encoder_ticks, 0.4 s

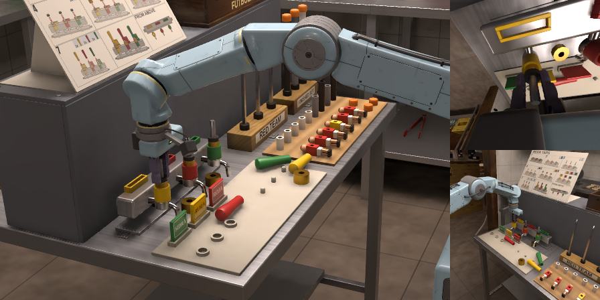R joints -10 67 2 45 -25 81 -12, 753 122 114, 0 -1 -100, -1 -100 1, 23. Torso joints 576. Base. Camera 8 1260 741, 42 -82 -39, -89 -44 -4
1940,2810,2068,2558,1761,2966,1916,23,576,0,0,2048

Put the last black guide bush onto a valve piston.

1940,2810,2068,2560,1762,2964,1917,46,576,0,0,2048
